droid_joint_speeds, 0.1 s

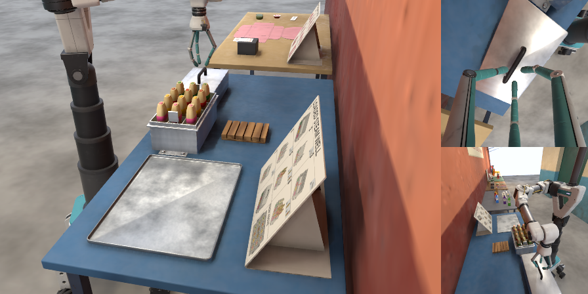R joints 95 -8 -110 68 -77 73 94, 469 217 155, 0 0 -100, -93 36 0, 33, tips 0 -23 200, 20 12 199, -20 12 200. Torso joints 435. Base. Camera 307 -1488 689, 12 86 -49, 99 -15 -1

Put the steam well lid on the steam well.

[-0.04, 0.01, -0.03, 0.00, -0.03, -0.04, -0.01, 0.81, 0.000, 0.000, 0.000, 0.000, 0.000, 0.000, 0.000, 0.000, 0.000, 0.000, 0.000, 0.000, 0.00]
